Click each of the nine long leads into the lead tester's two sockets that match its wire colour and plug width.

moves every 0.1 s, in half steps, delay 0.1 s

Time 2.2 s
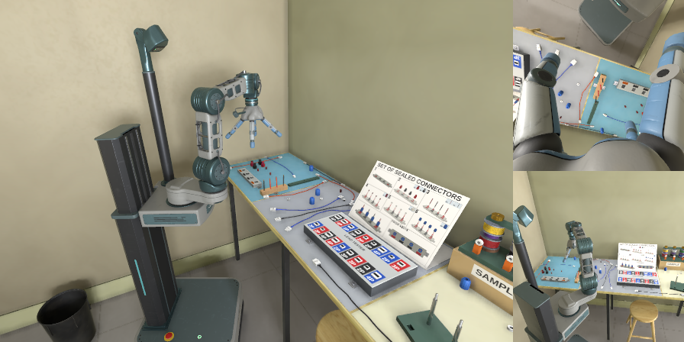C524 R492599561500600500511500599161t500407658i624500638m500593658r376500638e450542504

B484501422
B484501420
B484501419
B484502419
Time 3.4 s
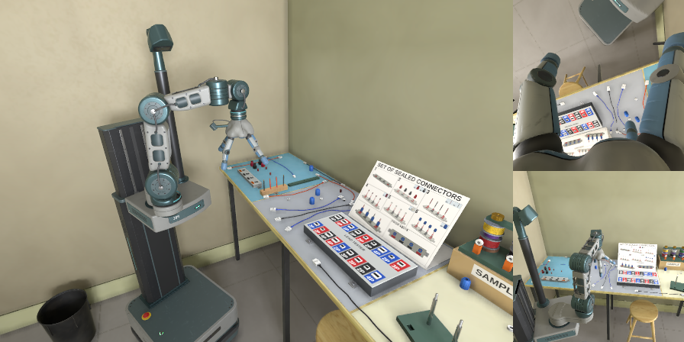C524 R478599499500600500571500571161t500407658i624500638m500593658r376500638e410542481

R499498502 B492501460
B493501468
B495501476
B497501484
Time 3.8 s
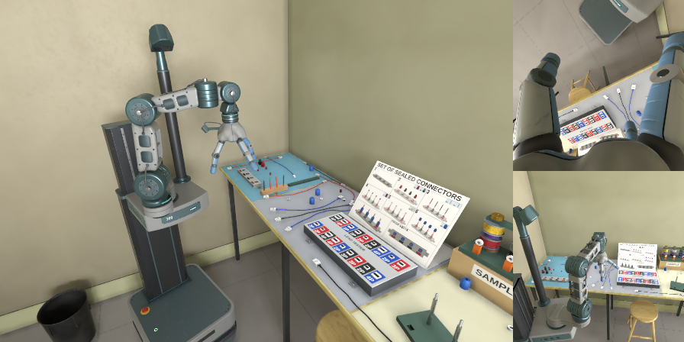C524 R472599491500600500578500563161t500407658i624500638m500593658r376500638e402542480

R501500503 B499501492
B502501497
B509501498
R501500498 B517500495
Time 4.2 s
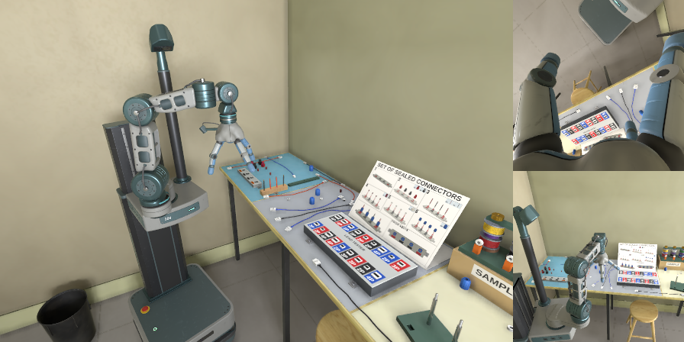C524 R472598490500600500579500562161t500407658i624500638m500593658r376500638e403542479

B526500490
B533500486
B540500484
B546499482
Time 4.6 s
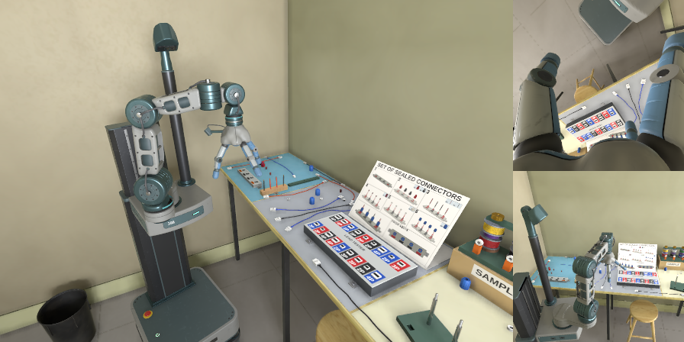C524 R480598476500600500580500560161t500407658i624500638m500593658r376500638e410542467

B552499480
B557499480
B562499479
B565498478
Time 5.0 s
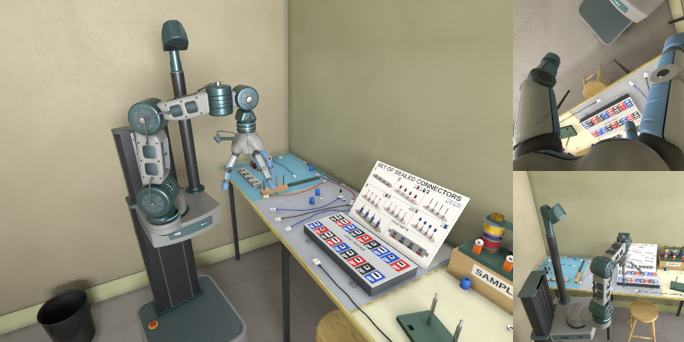C524 R492598450500600500583500555161t500407658i624500638m500593658r376500638e422542445

B568498477
R499500497 B569498479
B570498479
B569498479
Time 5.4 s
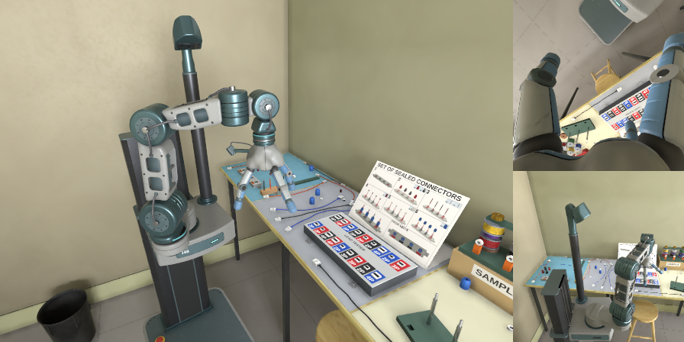C524 R505598417500600500587500550161t500407658i624500638m500593658r376500638e434542418

B567498481
B565498482
B562498483
R499500502 B558499485
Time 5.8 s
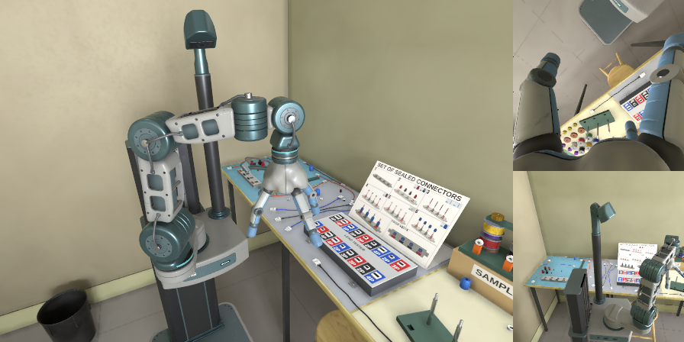C524 R515599386500600500590500544161t500407658i624500638m500593658r376500638e444542391

B552499487
B547499487
B540499488
B533499491
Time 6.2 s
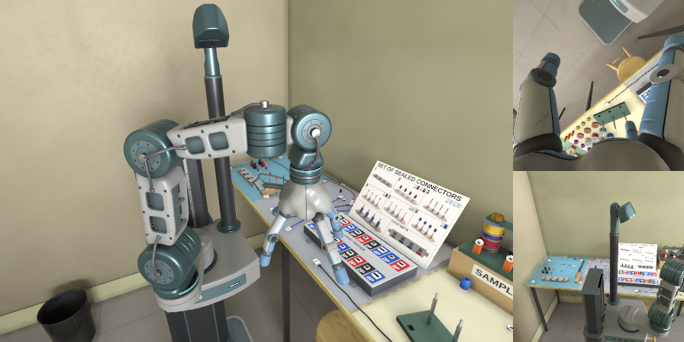C524 R521599363500600500592500540161t500407658i624500638m500593658r376500638e451542371

R499498502 B526499494
B518499497
B509499499
B503499501
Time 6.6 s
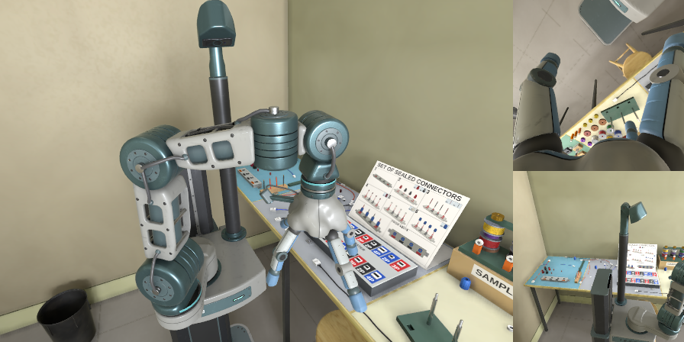C524 R524599354500600500592500539161t500407658i624500638m500593658r376500638e453542363

B500499505
B501499512
B502499519
B502499527
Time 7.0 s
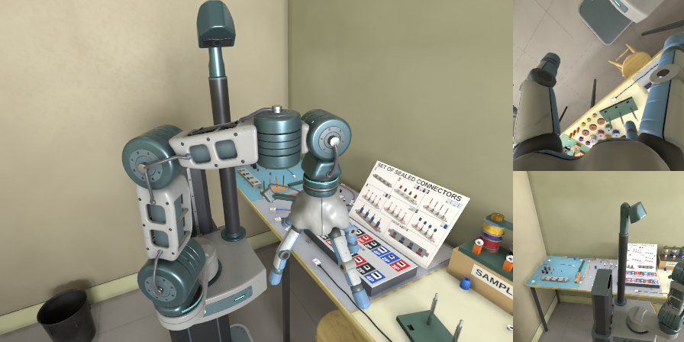C524 R526599357500600500591500542161t500407658i624500638m500593658r376500638e455542363

R502500501 B502500533
R501500503 B503500539
B504500545
B504500551
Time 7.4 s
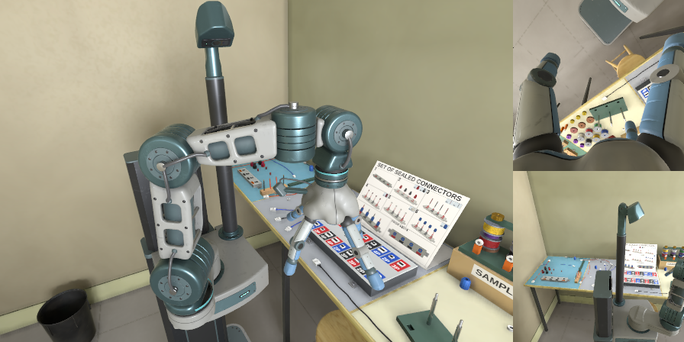C524 R533599366500600500585500552161t500407658i624500638m500593658r376500638e463542364

B504500557
B505500562
B506500566
B506500570
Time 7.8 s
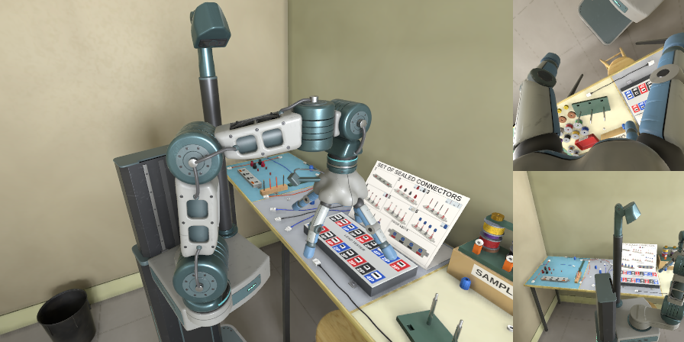C524 R542599383500600500574500567161t500407658i624500638m500593658r376500638e473542368

R499500502 B506500574
B506500578
B507500581
B507500582
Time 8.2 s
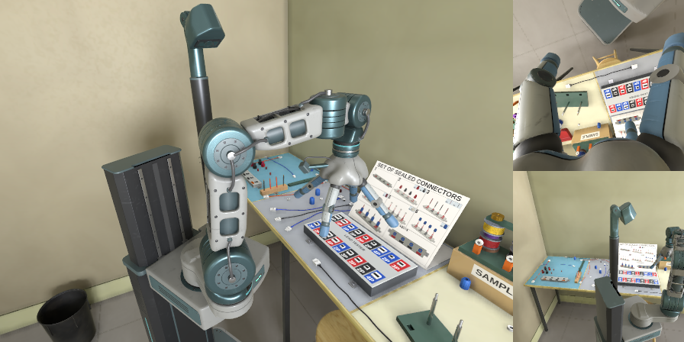C524 R549599405500600500557500582161t500407658i624500638m500593658r376500638e486542374

B507500584
B507500585
B507500586
B507500585
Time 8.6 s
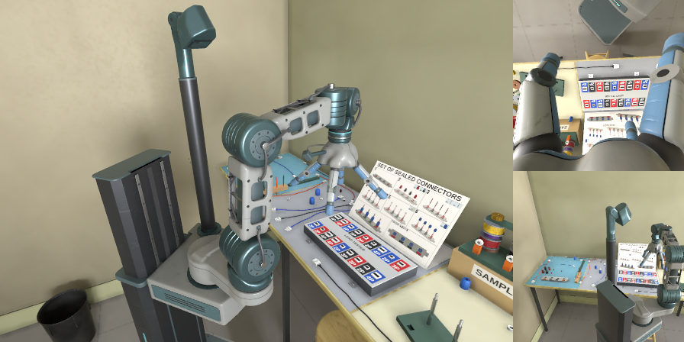C524 R551599431500600500534500594161t500407658i624500638m500593658r376500638e497542385

B507500584
R500498500 B507500582
B507500581
B507500578
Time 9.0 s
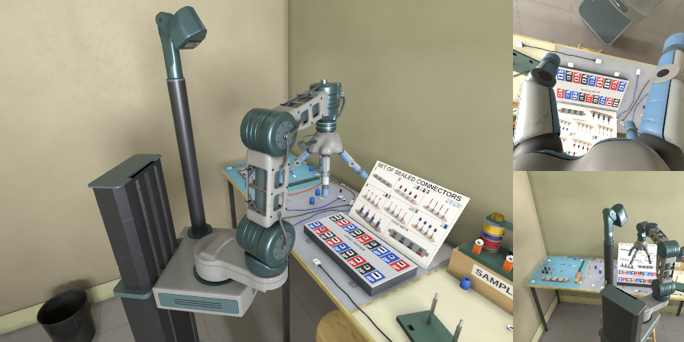C524 R547598455500600500510500599161t500407658i624500638m500593658r376500638e506542398

R500500500 B506500575
B506500571
B506500567
B506500562
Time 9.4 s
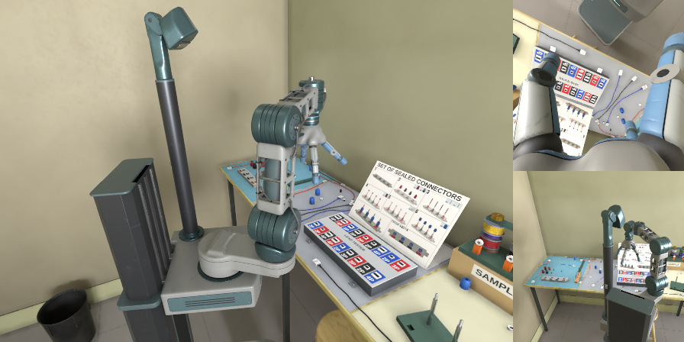C524 R538598475500600500488500599161t500407658i624500638m500593658r376500638e510542410

B505500556
B504499551
B504499545
B504499538
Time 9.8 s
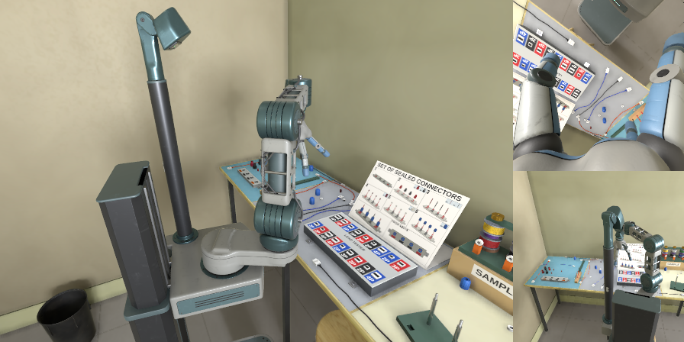C524 R529598488500600500473500596161t500407658i624500638m500593658r376500638e512542420

R503500499 B503499532
B502499526
B502499518
R501500498 B501499510
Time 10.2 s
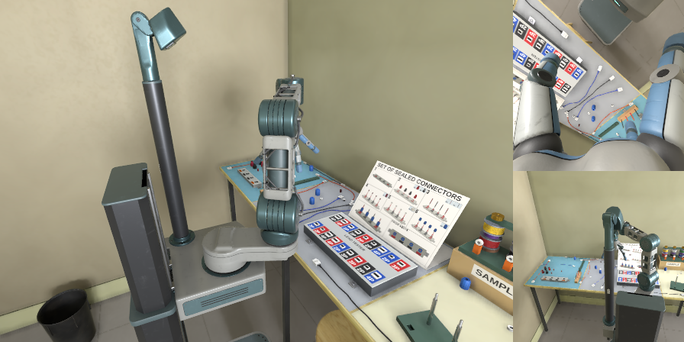C524 R523598494500600500465500594161t500407658i624500638m500593658r376500638e512542425

B501499504
hold
hold
hold
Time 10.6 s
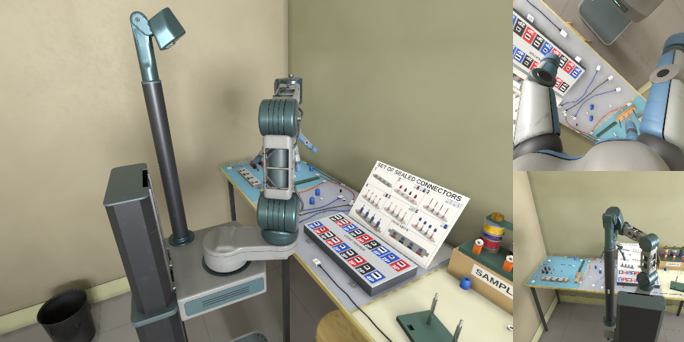C524 R523599495500600500464500593161t500407658i624500638m500593658r376500638e512542425

hold
R509494499505500498500t500511500m500490500e512506496 B500500500
R510496497508500497500t500512500m500488500
R501508492510500495500t500511500m500489500
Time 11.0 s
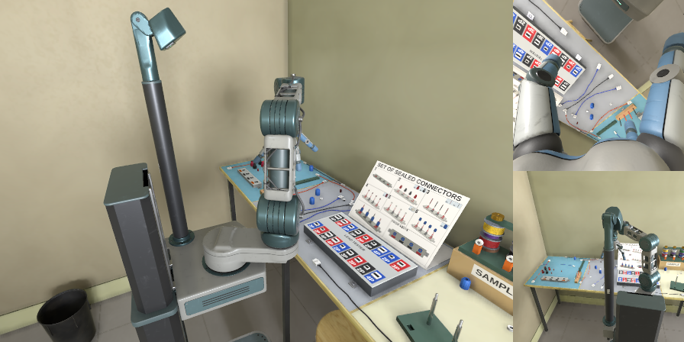C524 R524598495501600503464498593151t500416658i624500638m500586658r376500638e514544425

R494510498512500496500t500510499m500490499
R494510498512500496500t500511500m500490500
R503506499510500495500t500511500m500489500
R503506497510500495500t500512500m500489500
